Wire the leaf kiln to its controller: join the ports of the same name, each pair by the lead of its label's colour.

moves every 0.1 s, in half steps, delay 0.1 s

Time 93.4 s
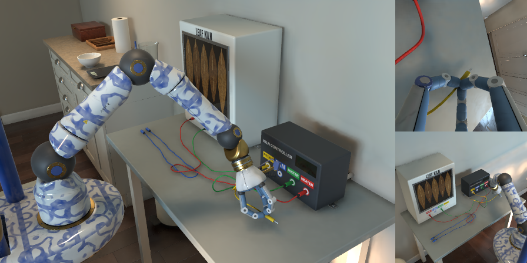C528 R540679461540580456462470412001t500490633i504503630m492506633e455577489

R485464524500494500500
R471454549500488498500t500508495i494496496
R460458573498482498500m510492492
R456472591498476500500t500509494i493496495m511492491e445470528
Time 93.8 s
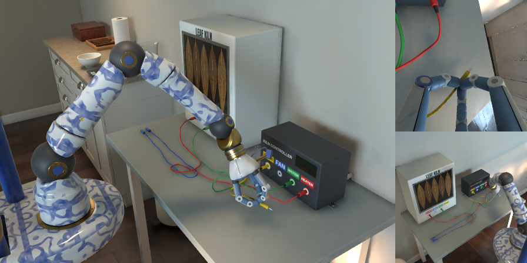C528 R535672470544580458468470410001t500490633i504503630m492506634e449571490

R455488600498472500500t500510493i492495494m512491490
R453498604500470500500t500509494i493496495m511492491
R451500602500468500500t500508495m510493492
R453500600500466498500t500509493m511492490
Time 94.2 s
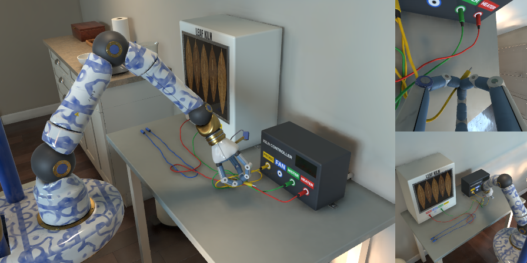C528 R525669492552579468488469405001t500490633i505503630m492506634e437565496

R453502604500464498500t500508494m510492491
R453502604500462500500e458492525
R453502602500462500500
R453500602500462498500t500509493i492495494m511492490
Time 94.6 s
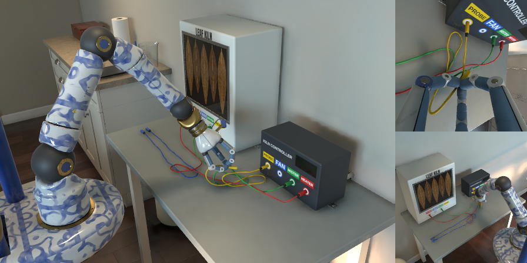C528 R515670515560578483515469406001t500491633i505503630m492506634e428563501

R453500602500462498500t500508494i493496495m510492491
R455500602500462498500
R455502600502462498500
R453502600502464500500
